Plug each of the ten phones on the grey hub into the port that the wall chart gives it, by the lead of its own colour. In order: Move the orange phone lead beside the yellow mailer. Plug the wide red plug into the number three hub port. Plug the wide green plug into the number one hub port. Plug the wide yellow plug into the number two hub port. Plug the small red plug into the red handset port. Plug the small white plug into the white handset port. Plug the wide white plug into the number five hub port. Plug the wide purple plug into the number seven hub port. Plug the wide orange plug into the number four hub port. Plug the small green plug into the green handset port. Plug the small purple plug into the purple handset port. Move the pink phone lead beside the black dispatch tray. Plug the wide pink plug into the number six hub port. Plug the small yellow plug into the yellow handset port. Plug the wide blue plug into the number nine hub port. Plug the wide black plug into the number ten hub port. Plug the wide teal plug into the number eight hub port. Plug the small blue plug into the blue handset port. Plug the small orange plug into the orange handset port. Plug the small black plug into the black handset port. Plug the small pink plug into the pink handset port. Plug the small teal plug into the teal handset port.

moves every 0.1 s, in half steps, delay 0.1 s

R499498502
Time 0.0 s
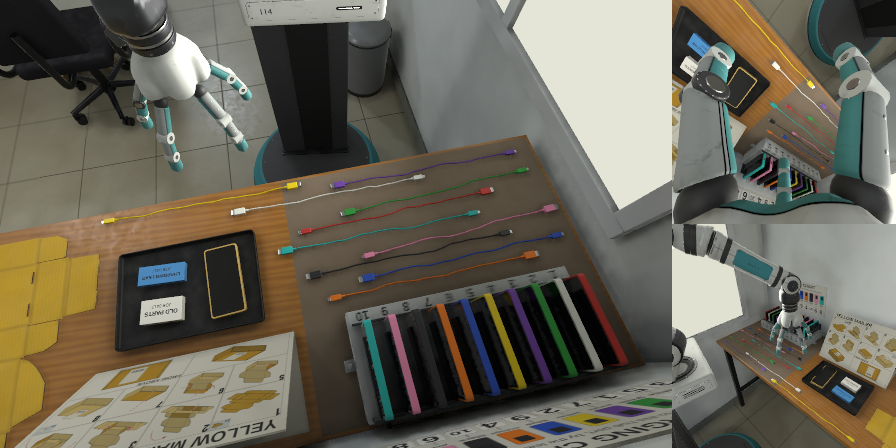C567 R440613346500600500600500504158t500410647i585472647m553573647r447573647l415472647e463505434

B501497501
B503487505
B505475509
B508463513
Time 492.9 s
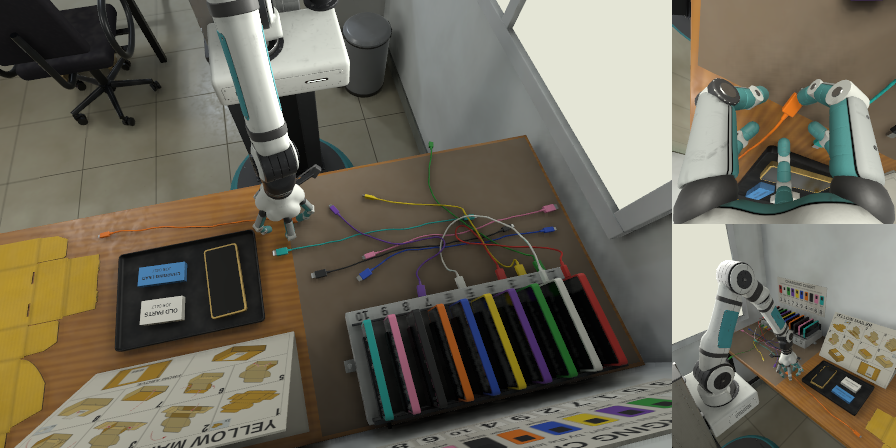C567 R464689334490599499478496403068t500458646i537487644m524533647r475534646l460487647e457541388

R492512502500500502500t500504500i500501503m497496500r503496500l505502500
Rl505502500
R492512502500500502500t500504500i499501502m497496500r503496500l505502500
R493512504500500500500t500504500m497496500r503496500l505502500
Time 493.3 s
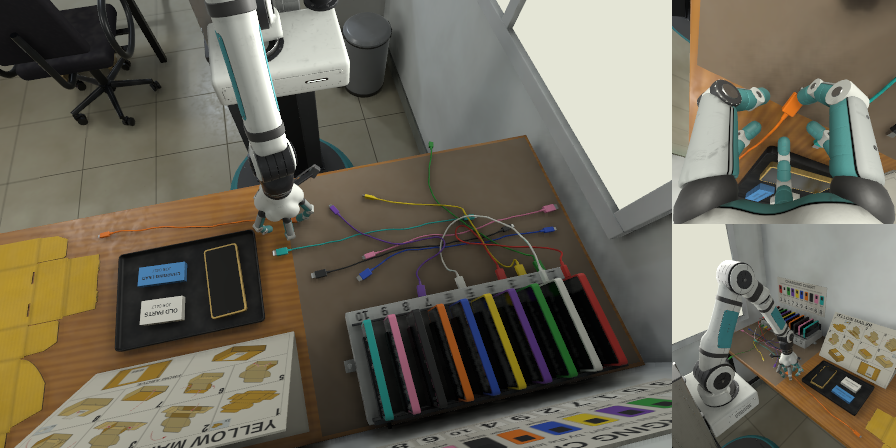C567 R464689334491600498478496403060t500462646i537487645m522530647r478531646l464488647e456541388

R493512504502500500500t500504500m497496500r503496500l505502500
R493512504502500501500t500504500m497496500r503496500l505501500
R492512502500500502500t500504500i499501502m497496500r503496500l505501500
R493514504500500500500t500504500m497496500r503496500l505501500
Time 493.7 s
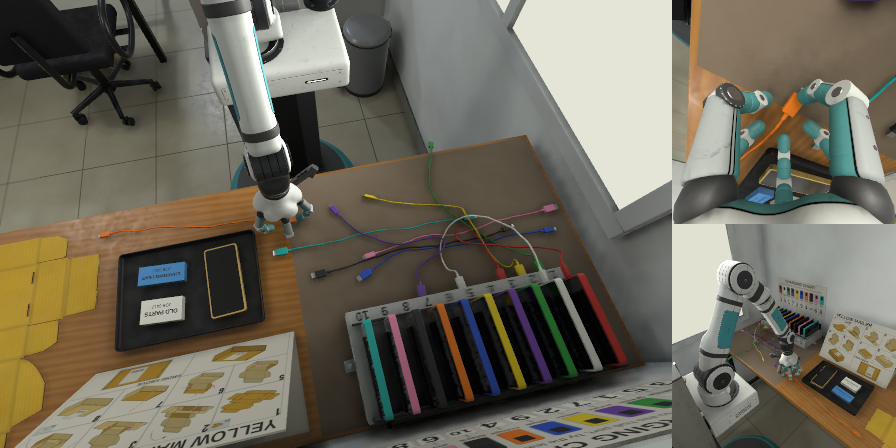C567 R464689334494600499478498403051t500466646i537487644m519527647r480527647l469490647e455541388

R493514504500500500500t500504500m497496500r503496500l505502500
R493514504502500501500t500504500i503500502m497496500r503496500l505502500
R493514504502500501500t500504500i504500502m497496500r503496500l505502500
R495514503500500500500t500504500m497496500r503496500l506502500
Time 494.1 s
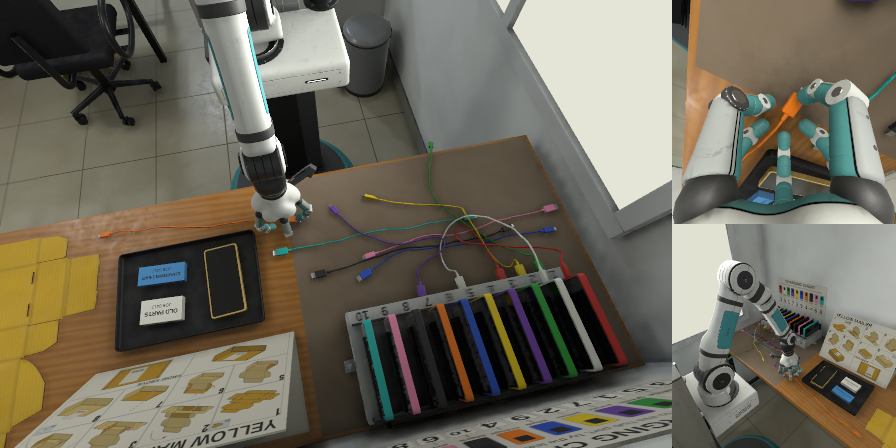C567 R463690334498600499478499403039t500471646i537487644m516522647r484522647l475492647e454541387

R495512503500500500500t500504501m497496500r503496500l506502500
R495512503t500504501i504500503m497496500r503496500l506502500
R495512503502500501500t500505500m497496500r503496500l506502499
R495512503502500500500t500506500i504500503m497496500r503496500l506502500
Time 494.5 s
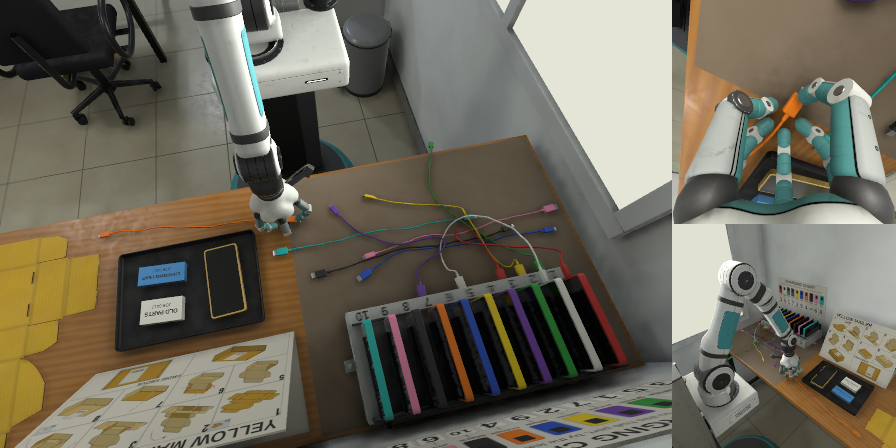C567 R463690334500600499478499403030t500475647i538487644m513518647r487518647l480494647e454541387

Rt500506500m497496500r503496500l506502500
Rt500505500m497495500r503496500l505502500
Rt500506500i504499503m497495500r503495500l506502500
Rt500506500m496495500r503495500l506502500
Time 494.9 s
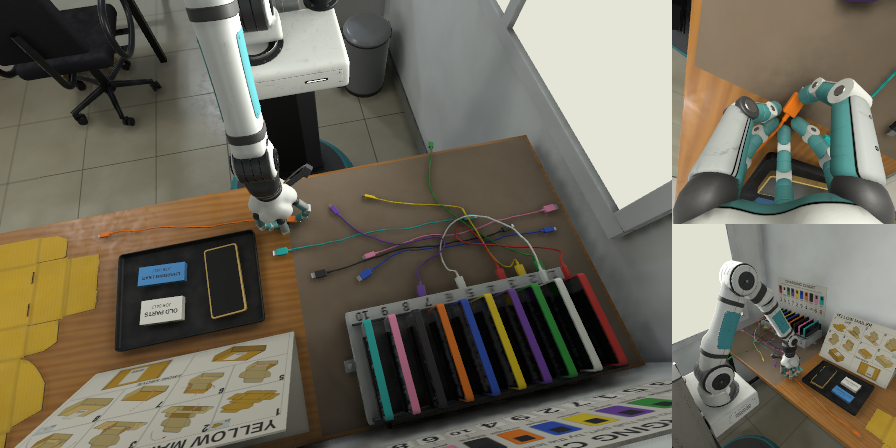C567 R463690334502600500478500403017t500483647i539487644m509513647r490513647l487496647e453541387

Rt500506500m496495500r504495500l506502500
Rt500500499i504499503m496495499r504495499l508502501
Rm495494501r504494499l509503500
Rm495493501r505492501l508503499
